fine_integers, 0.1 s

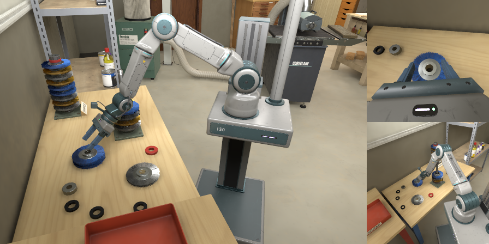R 366 -597 89, 57 -51 -65, -67 -74 0, 70. Base. Camera 1102 27 730, -82 -23 -52, -28 96 1
36578,-59670,8903,24372,-9386,11245,6965,0,0,0

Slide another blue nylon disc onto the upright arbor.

37216,-60425,8380,24232,-9446,11281,6965,8,-1,0
